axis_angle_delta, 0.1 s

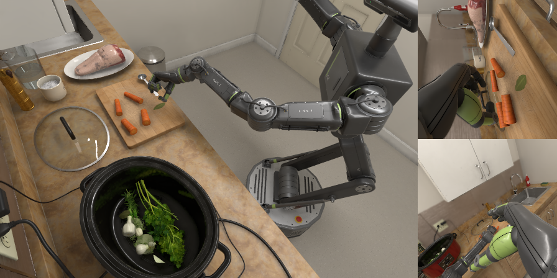R 323 -94 1409, 32 85 -41, 95 -25 21, 96, tips 15 -12 123, 21 106 124, 4 106 125, -13 107 122, -28 104 102. L 762 129 1003, 44 63 -64, -85 53 -5, 20, tips 17 -22 107, 17 -71 108, 6 -43 74, -10 -41 66, -21 -39 60. Camera 461 821 1705, 6 -61 -79, -98 -18 7

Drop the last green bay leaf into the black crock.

right position: 0.0 0.0 0.0; rotation: -0.67 -0.59 -0.45 0.1
left position: -0.1 -0.2 -0.2; gripper: 2.0; thumb: 0.0 0.1 0.0; index: 0.0 -0.1 0.0; middle: 0.0 0.0 0.0; ring: 0.0 0.0 0.0; little: 0.0 0.0 -0.1
